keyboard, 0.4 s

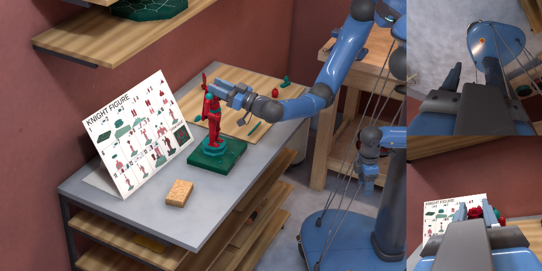R 44 1013 1769, -87 -19 46, 47 -1 88, 37. L 589 1359 1643, 7 100 1, -7 0 100, 58. Base. Camera 2170, 0 57 82, 100 -1 0

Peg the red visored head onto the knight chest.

R> d23 r37 w36 k4 e4 l4 z5
